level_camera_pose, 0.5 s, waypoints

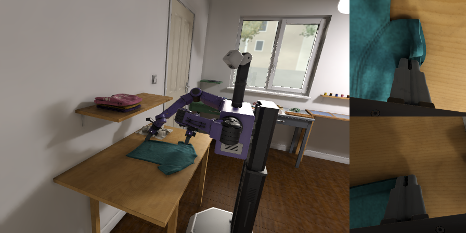R -170 618 1366, -48 86 16, 31 0 95, 4. L 139 621 1350, -20 98 7, 31 0 95, 3. Base. Camera 638, 2 29 96, 100 -7 0
R457655592452586516531500595004 L535655587480598507531500595003 B500500500

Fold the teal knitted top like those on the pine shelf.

R457649590452586516531500595001 L532643578486596524530481593000
